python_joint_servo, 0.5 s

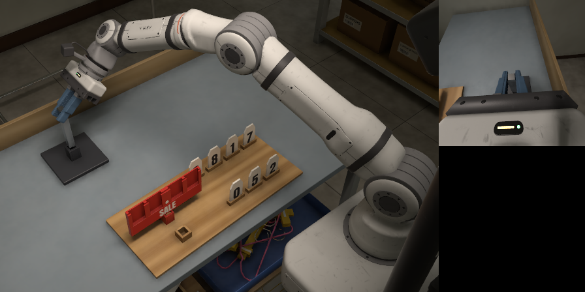R joints -19 57 58 -122 -61 -100, 726 400 985, -2 78 -63, 100 2 0, 15. Torso joints 495. Base. Camera -251 692 1872, 54 -43 -72, -62 -79 1
arm.servo_j([-0.327, 0.997, 1.017, -2.135, -1.068, -1.750])
arm.gripper.move(0.015)
torso.move(0.495)
base.move(0.000, 0.000, 0.000)

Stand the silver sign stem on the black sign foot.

arm.servo_j([-0.327, 1.006, 1.027, -2.125, -1.057, -1.770])
arm.gripper.move(0.000)
